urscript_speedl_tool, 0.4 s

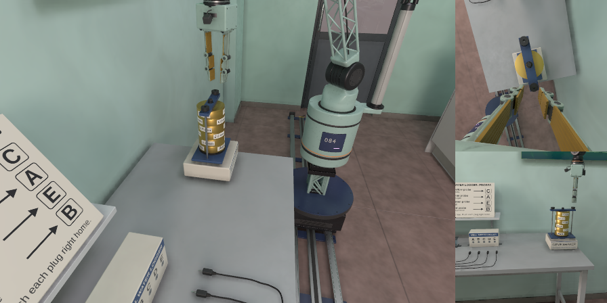R -38 326 1018, -1 100 0, -86 0 51, 42. Base. Camera 701, 0 55 83, 100 0 0

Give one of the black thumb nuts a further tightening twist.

speedl(in_tool([-0.033, -0.103, -0.055, 0.01, -0.02, -1.38]), a=5)
rq_move(194)
set_base([0.000, 0.000, 0.000])
